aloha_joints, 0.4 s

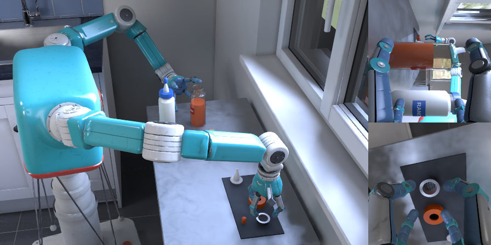R joints 98 78 -112 64 -62 72 65, 523 -557 70, 1 0 -100, -38 93 0, 58, tips 0 -36 123, 35 0 123, 0 35 123, -35 0 123. L joints 96 49 -126 92 -114 -56 69, 507 63 97, 13 -99 0, 71 9 69, 126, tips 0 73 123, 73 0 123, 0 -73 123, -73 0 123. Torso joints 325. Base. Camera 35 -1300 968, 26 78 -57, 94 -33 -2
[1.678, 0.854, -2.199, 1.608, -1.996, -0.977, 1.205, 1.00, 0.000, 0.073, 0.123, 0.073, 0.000, 0.123, 0.000, -0.073, 0.123, -0.073, 0.000, 0.123, 1.703, 1.360, -1.960, 1.119, -1.078, 1.263, 1.142, 0.46, 0.000, -0.036, 0.123, 0.035, 0.000, 0.123, 0.000, 0.035, 0.123, -0.035, 0.000, 0.123, 0.325, 0.000, 0.000, 0.000]

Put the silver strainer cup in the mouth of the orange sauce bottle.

[1.678, 0.855, -2.199, 1.609, -1.996, -0.977, 1.205, 1.00, 0.000, 0.073, 0.123, 0.073, 0.000, 0.123, 0.000, -0.073, 0.123, -0.073, 0.000, 0.123, 1.610, 1.323, -1.954, 1.113, -1.072, 1.169, 1.144, 0.26, 0.000, -0.024, 0.123, 0.023, 0.000, 0.123, 0.000, 0.023, 0.123, -0.023, 0.000, 0.123, 0.325, 0.000, 0.000, 0.000]
